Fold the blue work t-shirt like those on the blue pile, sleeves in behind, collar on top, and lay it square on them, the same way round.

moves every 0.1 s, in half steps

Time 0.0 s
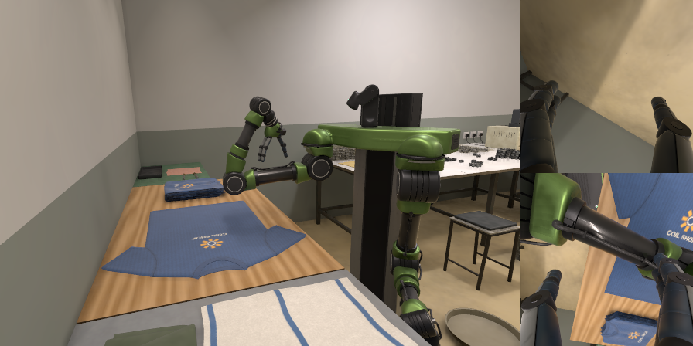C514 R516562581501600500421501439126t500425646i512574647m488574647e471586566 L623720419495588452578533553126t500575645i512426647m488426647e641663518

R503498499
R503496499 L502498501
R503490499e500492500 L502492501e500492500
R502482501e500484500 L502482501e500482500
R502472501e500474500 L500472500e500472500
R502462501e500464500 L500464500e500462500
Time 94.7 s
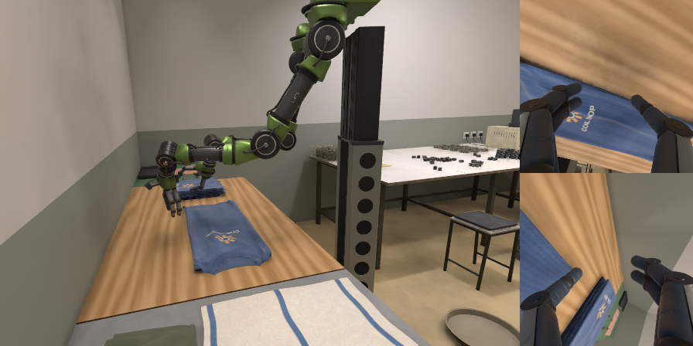C514 R414592586419556518443418495069t500456646i512543647m488543647e529546608 L414602524507600501446503584070t500544646i512457647m488457647e505537509

R535520456520456489500 L513514521503512499500
R535520456520456489500 L513512521503512499500
R537520457520456489500 L513512521503512502500
R541522458520456489500 L514514522503512502500
R544522460520458489500 L514514522503512502500
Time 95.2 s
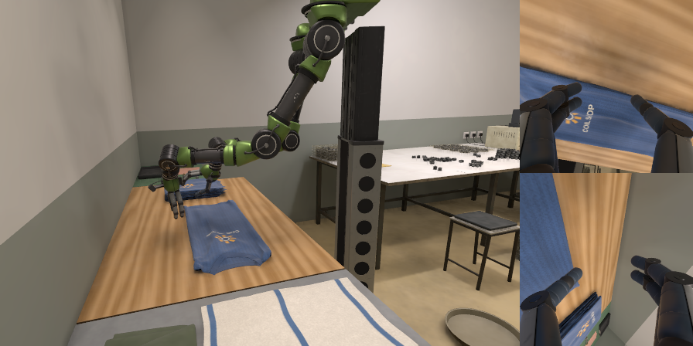C514 R421597577421561500443426465069t500456646i512543647m488543647e533547608 L416605528507600502453501588070t500544646i512457647m488457647e506538510

R546522461519458486500 L514514522503512502500
R546522461519458486500 L514512522503512502500
R546524464519456486500 L514512522503512502500
R550526466519456486500 L513512521503512502500
R552524470519456486500 L514512519504510501500
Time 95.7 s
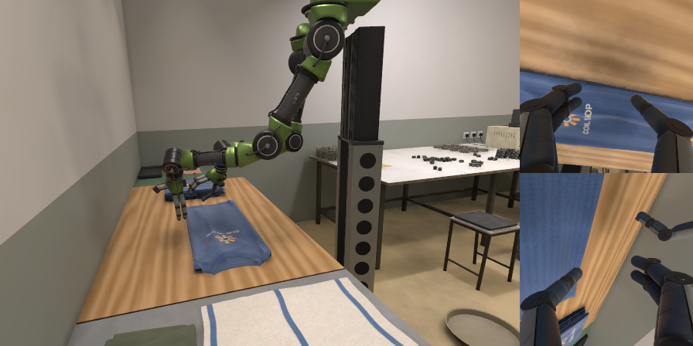C514 R430601570428568487450436442069t500456646i512543647m488543647e537548608 L418608532506600504460499592070t500544646i512457647m488457647e507538511

R554524471519458486500 L515512520504510501500
R555522472519458486500 L517512521504510501500
R556524475519458486500 L515512520503512502500
R558524479519456486500 L514512522503512502500
R558524482519458486500 L514512522503512502500
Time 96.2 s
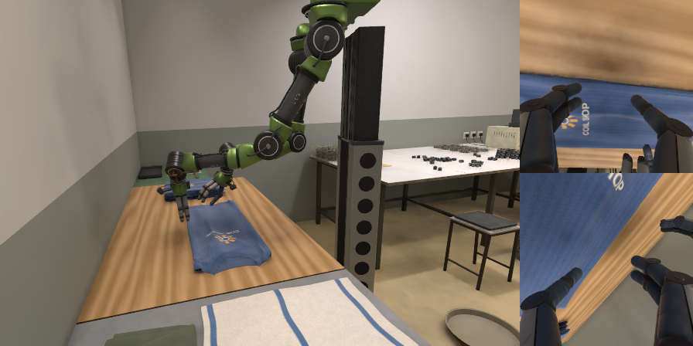C514 R442607563443578476468451419069t500456646i512543647m488543647e541549609 L421611537505600506468496595070t500544646i512457647m488457647e508539512

R560522483519458486500 L514512522503510502500
R561522486520458485500 L515512520503510502500
R561522489519458484500 L515512520503510502500
R562522491519458484500 L515512520504510501500
R561522496519460484500 L517512521504510501500
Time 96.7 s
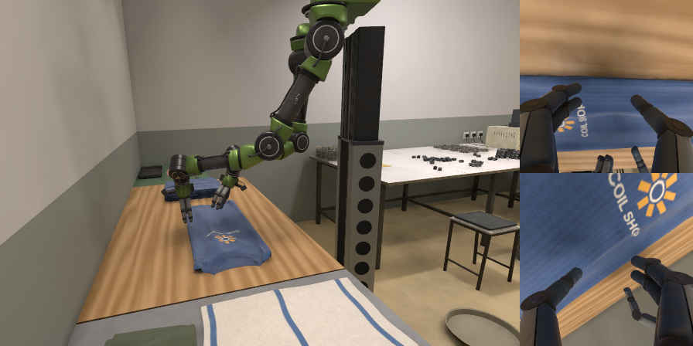C514 R454612561458586473487465407069t500456646i512543647m488543647e544550610 L423614540505600508475493596070t500544646i512457647m488457647e509539512

R562520499521460483500 L515512520505510503500
R562518501521460483500 L515512520505512503500
R563516504521458483500 L515510520505510503500
R563516507520460482500 L515510520503510502500
R561516510520460482500 L518510520503510502500
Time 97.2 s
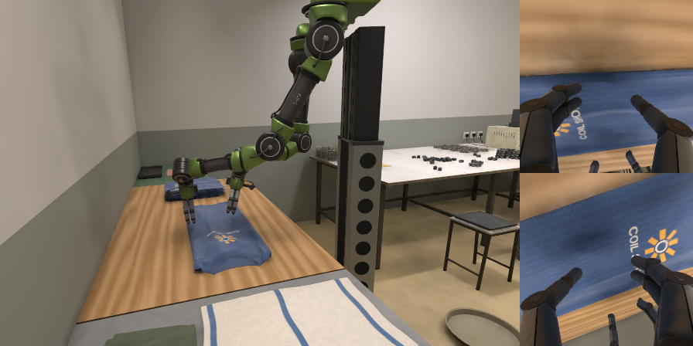C514 R468616561478595477514480403069t500456646i512543647m488543647e548550612 L426617545504599511483490598070t500544646i512457647m488457647e510540513

R556514510519464484500 L516510519503510502500
R549512509516468487500 L515510517504508501500
R540508508512474489500 L513508513504506501500
R533506508511480491500 L509504511
R523504506507486493500 L507502507502504501500
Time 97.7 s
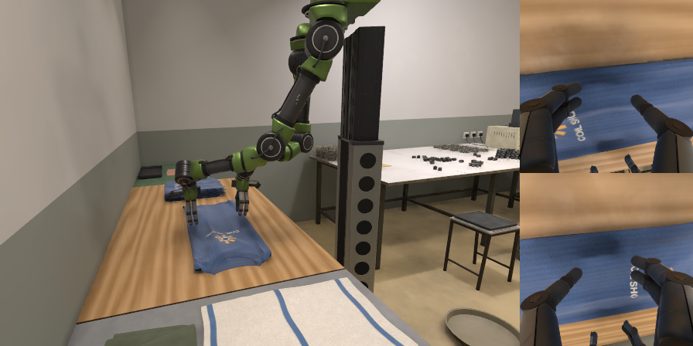C514 R477619563491598484532488406069t500456646i512543647m488543647e550551614 L429619548504599513488487598070t500544646i512457647m488457647e511540514

R515502506505490496500
R508500503502494497500 L503500502
hold
hold
hold
hold
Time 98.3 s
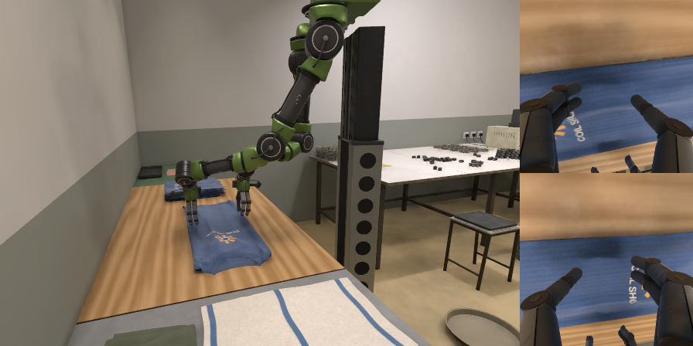C514 R478619563494599485535489407069t500456646i512543647m488543647e551551614 L429619549503599514489487598070t500544646i512457647m488457647e511540514

hold
hold
R500500500
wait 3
R502502501 L502502501
R504506501502500501500 L502504501497500501500
R504512501503500502500 L502512501496500499500
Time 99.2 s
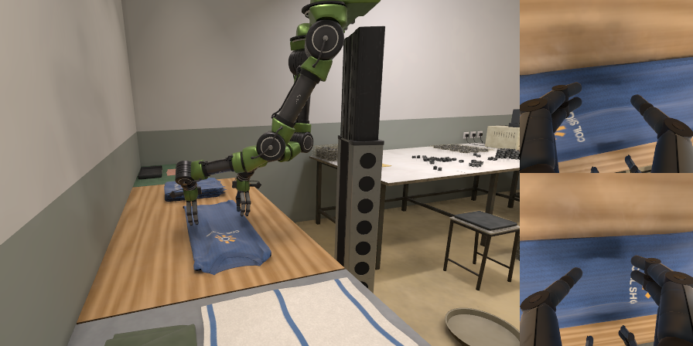C514 R478619563494599486535489407069t500456646i512543647m488543647e550551614 L429619549503599513488487598070t500544646i512457647m488457647e511540514

R504520501506500502500 L503518502492500497500
R504524501506500502500 L502524501491500496500
R504528501506500502500 L502526501488500497500
R504530501506500502500 L501528503488500497500
R504530501508500503500 L503530502488502497500
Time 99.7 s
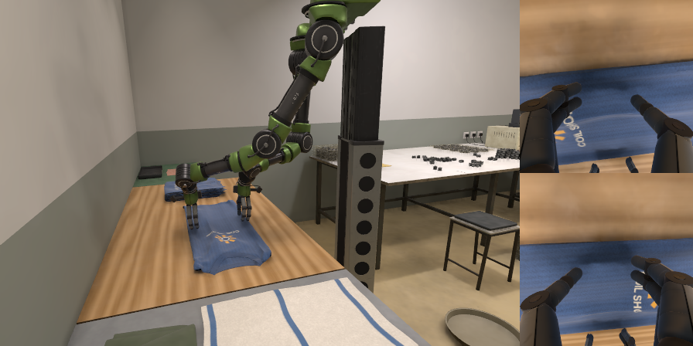C514 R479625564492599490535494407069t500456646i512543647m488543647e549550612 L429625549506600506488495599070t500544646i512457647m488457647e508538516

R504528501508500503500 L501528503489500498500
R504524501507500500500 L502524501489500498500
R504520501504500501500 L502518501
R504514501 L502512501494500498500
R504508501502500501500
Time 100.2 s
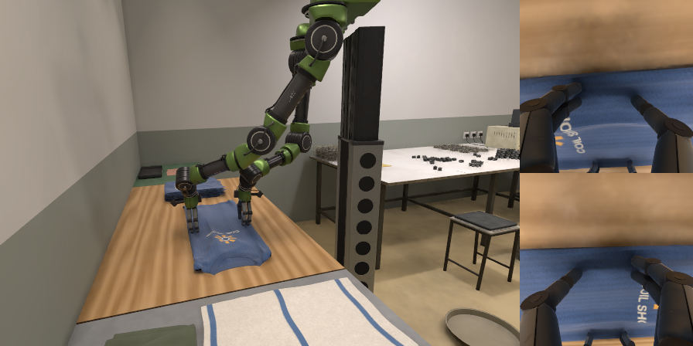C514 R479630564492599494535498406069t500456646i512543647m488543647e548550610 L429630549508600500488501599070t500544646i512457647m488457647e503535518

hold
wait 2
L502500501
R500502500 L502502501
R500506500 L503504499
R500508500
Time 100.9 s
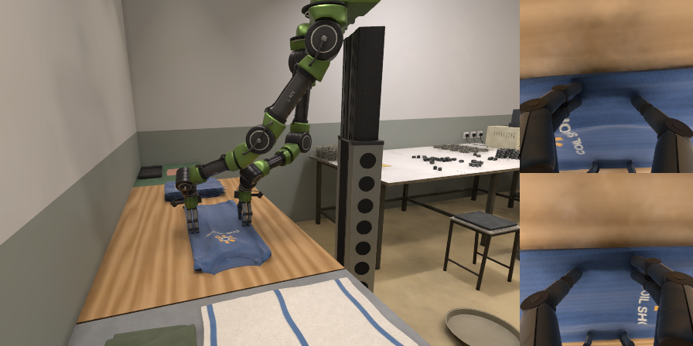C514 R479630564491599495535498406069t500456646i512543647m488543647e548550610 L429630549508600499489501599070t500544646i512457647m488457647e502535518

R500506500 L503502499
R500506500 L503502499
R502506501 L502502501
R502508501 L502502501
R503506499 L502502501
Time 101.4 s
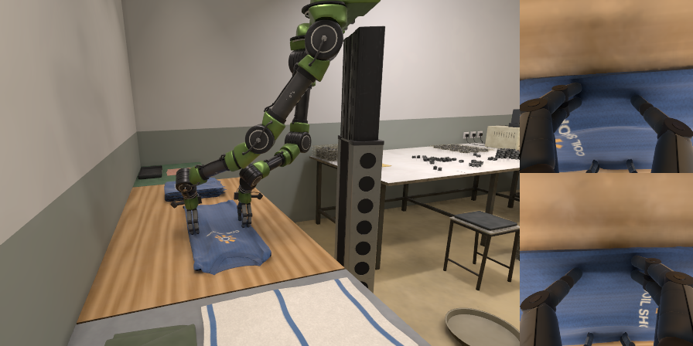C514 R479632564491599495535498406069t500456646i512543647m488543647e547550609 L429631549508600499488501599070t500544646i512457647m488457647e501534518

R503506499t500499500 L504504501
hold
L503504499
R502504501
hold
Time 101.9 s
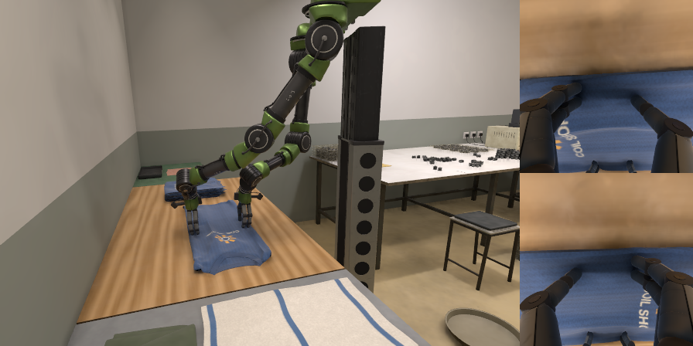C514 R479632564491599495535498406069t500456646i512543646m488543647e547550609 L429632549508600499488502599070t500544646i512457647m488457647e501534518

R502506501 L503504499
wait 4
Rt500507500i500495500m500495500 Lt500493500i500505500m500506500
Rt500514498i500490499m500490499 L503504499t500485498i500511499m500511499
R502504501t500518497i500486499m500486498 Lt500480497i500515498m500515498
Rt500516497i500486498m500487498 Lt500484497i500515498m500513498
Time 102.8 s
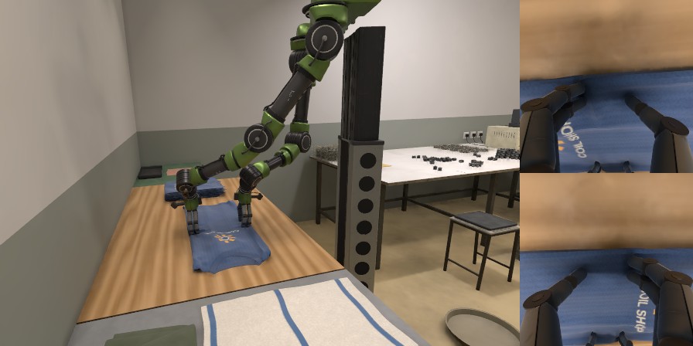C514 R479632563491599495535498406051t500467644i512536646m488534646e547550609 L429632549508600499488502599049t500532644i512464646m488467646e500533519

R502504501t500509499i500489499m500491499 Lt500491499i500511499m500509499
R502504501i500493500m500495500 L504502501i500507500m500505500
Rt500498501i500498501m500500501 L504502501t500502501i500501501m500500501
Rt500493502i500504501m500506501 Lt500508502i500495502m500494502
Rt500489502i500507501m500509501 Lt500512503i500492502m500490502
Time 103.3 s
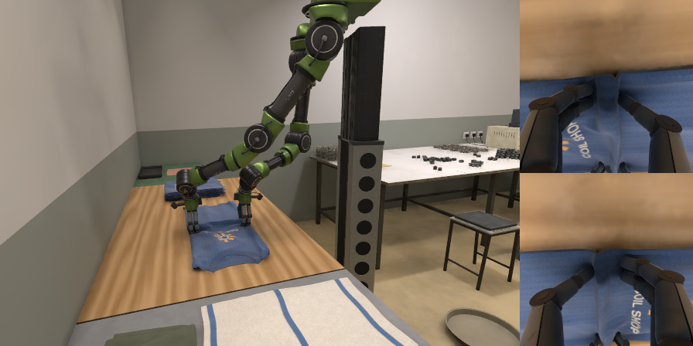C514 R479632563491599494535498406037t500473644i512528645m488527646e547550609 L429632549508600499488502599036t500526644i512473645m488473646e501533518

Rt500490502i500508502m500508501 Lt500512502i500491502m500490501
Rt500491502i500508502 Lt500510501i500491501m500492500
Rt500492502i500507502 Lt500508500i500492501m500494500
Rt500493501i500507501
Rt500499500i500502501m500499500 Lt500500501i500499501m500501501
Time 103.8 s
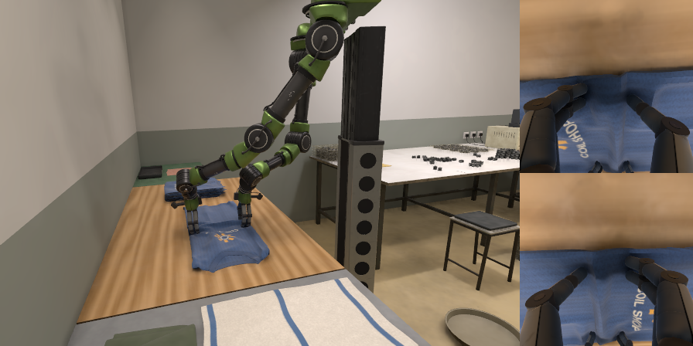C514 R479632563491599495535498406054t500463646i512535646m488535646e547550609 L429632549508600499489501599057t500538645i512465646m488463646e500533519

Rt500506499i500496500m500496500 Lt500492500i500505500m500506500
Rt500512498i500491499m500492499 Lt500482496i500513498m500514498
Rt500517496i500487498m500488498 Lt500473492i500521495m500521495
Rt500517496i500485498m500487498 Lt500479494i500518496m500517496
Rt500510498 L502502501t500491499i500510499m500509499
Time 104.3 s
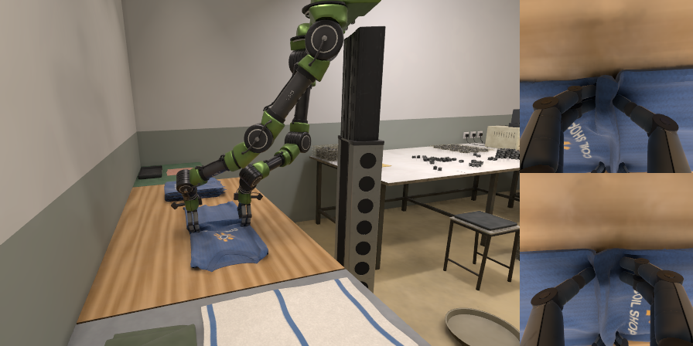C514 R479632563491599494535498406028t500479642i512525645m488524645e547550609 L429633549508600499488502599015t500514640i512482643m488481643e501534518

R503504502t500504501i500494500m500496500 L502502501t500500502i500503501
R503504502t500500502i500497501 Lt500503503i500501502m500500502
R503506502t500498502i500499501m500500501 Lt500504503i500500502m500499502
Ri500499501 L502504501t500504502i500499502
Rt500498501i500500501 Lt500503502m500498501
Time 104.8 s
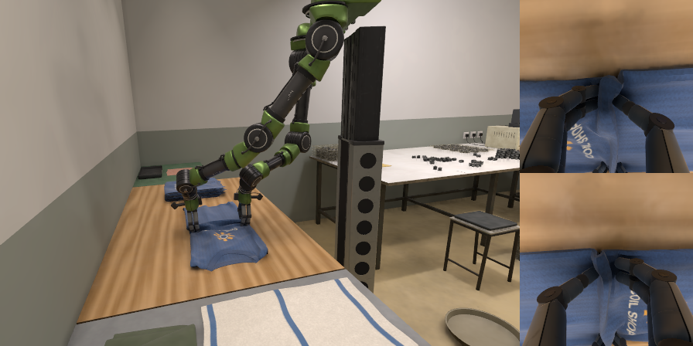C514 R479632563491599494535498406021t500482643i512520645m488520645e547550609 L429632549508600499488502599016t500516643i512484644m488483645e500533519

Rt500497501m500501500 Lt500503502
Rm500501500 Li500499502m500498501
Rt500496502i500502502m500503501 Lt500505501i500496502m500496501
Rt500493502i500506502m500505501 L504504501t500509502i500492502m500493502
Rt500491501i500508501m500507501 Lt500511501i500489501m500491501
Rt500491501i500508501 Lt500510501i500489502m500491501
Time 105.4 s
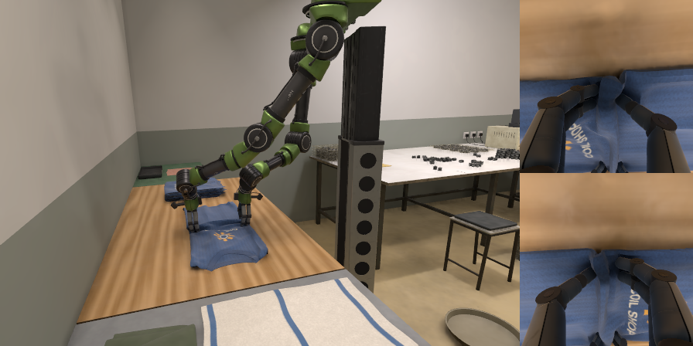C514 R479632563491599494535498406028t500477644i512521645m488524646e547550609 L429632549508600499488501599027t500523645i512480645m488478646e500533519

Rt500491501i500509501m500505500 Lt500509501i500489502m500492501
R503506502t500492502i500508502 L504504498t500507501i500491502m500494501
Rt500493502i500508502m500503501 Lt500506501i500491502m500495501
Rt500498501i500502501m500499500 Lt500503500i500496501m500498500
Rt500505499i500497500m500495499 Lt500493499i500504500m500506499
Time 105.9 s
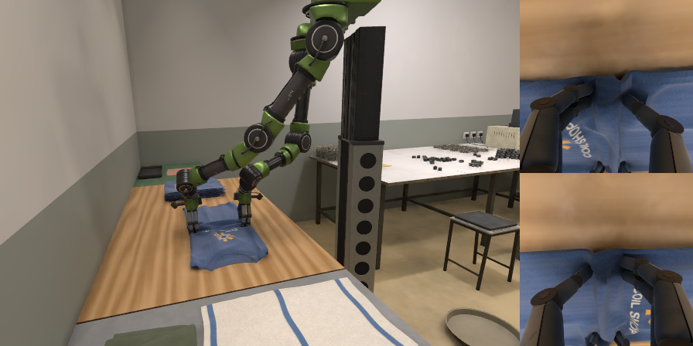C514 R479632563491599495535498406039t500472645i512527646m488529647e547550609 L429632549508600499489501599041t500531645i512473646m488471647e500533519

R503506502t500513496i500490498m500489497 Lt500483496i500512498m500513497
Rt500518494i500486497m500486496 Lt500476491i500518495m500519494
Rt500518493i500485496m500486496 Lt500478491i500519494m500518494
R502504501t500513496i500488497m500489497 Lt500488496i500512497m500511497
Rt500504500i500495500m500495500 Lt500498502i500504501m500504501
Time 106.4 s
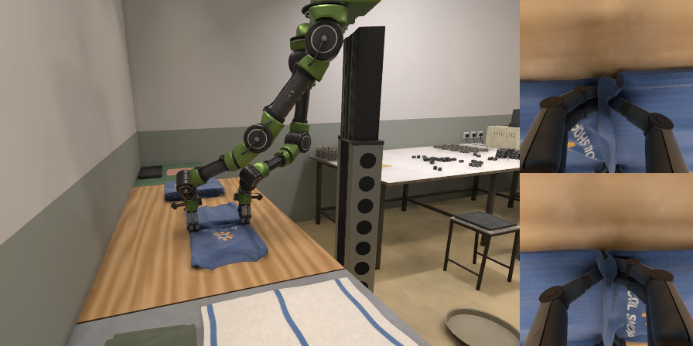C514 R479633563491599495535498406009t500489640i512514643m488516643e547550609 L429633549508600499488502599006t500510639i512486642m488487642e500533518

R502504501t500500502i500499501m500498501 L503502502t500501503i500501502m500501502
Rt500498502i500500501m500500501 Lt500502502m500500501
R502506501t500498502i500501502m500500501 Lt500502502i500501501m500500501
Rt500497502i500502502m500501501 L503506499t500502502i500500501m500499501
Rt500497502i500503502m500501501 Lt500503502i500499502
R502508501m500501501 Lm500499501
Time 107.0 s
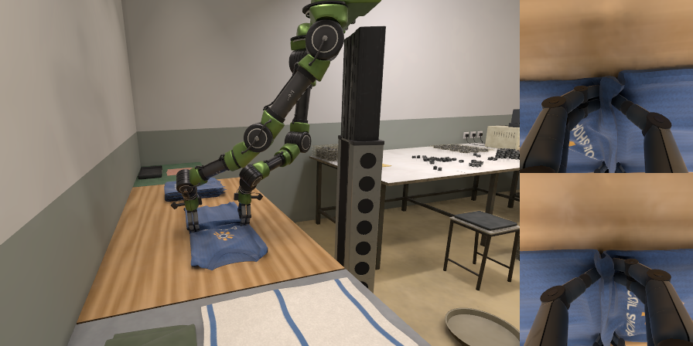C514 R479632563491599494535498406012t500485643i512514644m488517645e547550609 L429632549508600499488502599011t500514644i512486645m488486645e500533519

Rt500497502i500504502m500502501 L504504501t500503501i500498501m500497501
Rt500495502i500506502m500503501 Lt500505501i500495501m500495501
R502506501t500493502i500507502m500504501 Lt500506501i500494501m500494501
Rt500493502 Lt500506501i500494502m500494501
R503506502t500493502i500507503m500503501 Lt500506501i500494502m500495501
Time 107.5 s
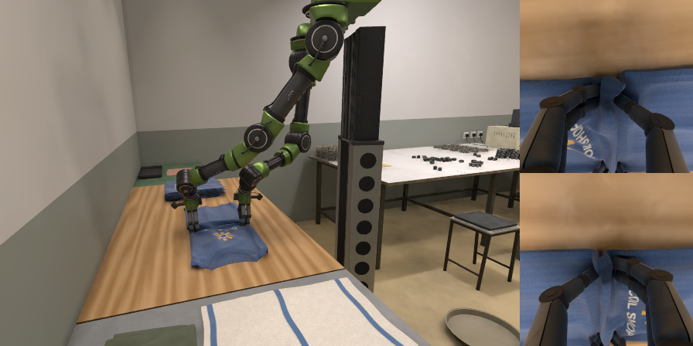C514 R479632563491599495535498406018t500482644i512516645m488519646e547550609 L429632549508600499488501599019t500519644i512484645m488482646e500533519

Rt500496502i500505503 Lt500503501i500495502m500497501
Rt500502500i500500501m500497500 Lt500496500i500500501m500503500
Rt500508497i500496499m500493498 Lt500489497i500506499m500508498
Rt500511496i500493498m500490497 Lt500484494i500511497m500513496
R503506502t500511496i500492498m500490497 Lt500483493i500513496m500514495
Rt500515494i500488496m500487495 L503504499
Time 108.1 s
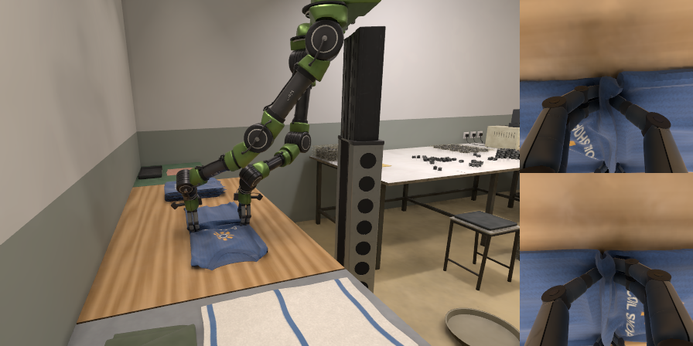C514 R479633563491599494535498406009t500488642i512513644m488515645e547550609 L429633549508600499488502599007t500511642i512487644m488488645e500533519

Rt500517492i500487495m500485494 Lt500485493i500513496m500513495
Rt500521489i500483493m500481492 Lt500481490i500516494m500516493
R502506501 Lm500517493
Lm500516493
R502506501t500519490i500484494m500483493
Ri500485494
Rt500520489i500483493m500482492 Lt500480489i500516493m500517492
Rt500522488i500482493m500481492 L504506501t500478488i500518493m500518492
Lm500519492
R503508502m500480491 L504504501
Lm500519491
R503506502 Lt500477487i500518492
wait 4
R502504504 L503502499503500499500
